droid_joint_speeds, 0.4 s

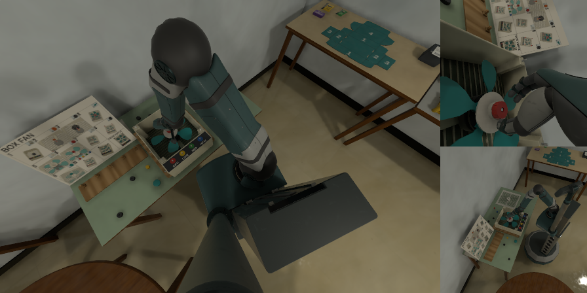R joints -35 32 130 -24 -28, 452 277 868, 26 -16 -95, 53 85 1, 45, tips 15 17 124, 24 77 125, 6 77 125. Torso joints 647. Base. Camera -8 152 1573, 34 -13 -93, -37 -93 0

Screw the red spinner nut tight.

[0.00, 0.08, -0.01, -0.07, 0.00, 0.53, 0.000, 0.000, 0.000, 0.000, 0.000, 0.000, 0.000, 0.000, 0.000, 0.000, 0.000, 0.000, 0.000]
